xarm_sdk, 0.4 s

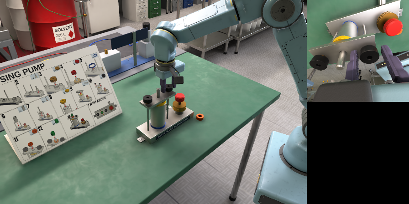R 574 117 181, 0 0 -100, -38 -93 0, 41. Base. Camera 241 816 693, 38 -71 -59, -88 -48 0
arm.set_servo_cartesian([574.5, 116.5, 181.4, -179.9, 0.2, -22.3])
arm.set_gripper_position(483)
base.move(0.0, 0.0, 0.0)

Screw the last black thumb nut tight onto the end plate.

arm.set_servo_cartesian([557.8, 115.5, 181.3, -179.8, 0.1, 28.6])
base.move(0.0, -0.1, 0.0)
